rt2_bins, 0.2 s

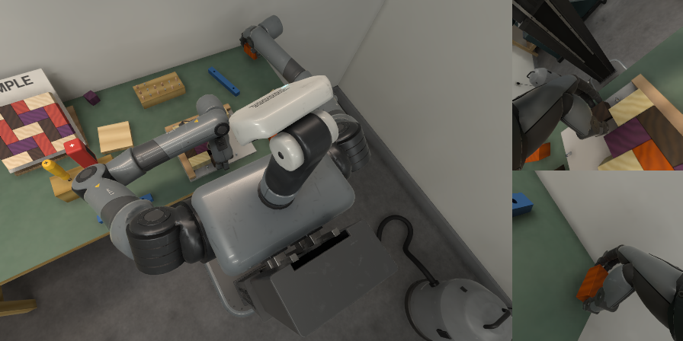R 762 -385 53, 9 -23 -97, 97 25 3, 68, tips 17 5 124, 27 89 125, 6 90 124, -13 40 61. L 349 -9 57, 30 -2 -95, 95 0 30, 40, tips 16 -19 123, 26 -75 125, 6 -76 124, -13 -40 66. Base. Camera -43 147 905, 30 -28 -91, -49 -87 10

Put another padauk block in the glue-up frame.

0 118 143 153 133 124 132 115 128 128 128 128 128 128 128 128 128 128 128 127 140 128 129 131 122 128 149 128 128 128 128 128 128 128 128 128 128 128 128 128 128 128
